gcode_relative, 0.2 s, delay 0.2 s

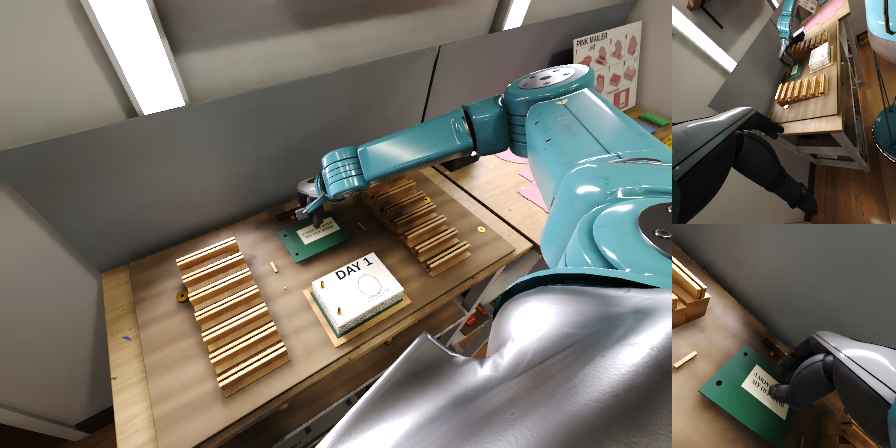R 503 -336 885, 0 0 -100, 98 -20 0, 13, tips 16 33 124, 21 61 125, 4 62 125. L 361 331 1055, 0 0 -100, -49 87 0, 96, tips 15 12 123, 21 -106 124, 4 -106 125. Base. Head -42 48. Camera 117 -52 1390, 50 -45 -74, -67 -74 0

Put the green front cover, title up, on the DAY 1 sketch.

T1 G91 G1 X1.1 Y8.1 Z-0.4 A0.0 B0.0 C0.5 S13.6
M100 (base) -0.3 -5.2 -0.3
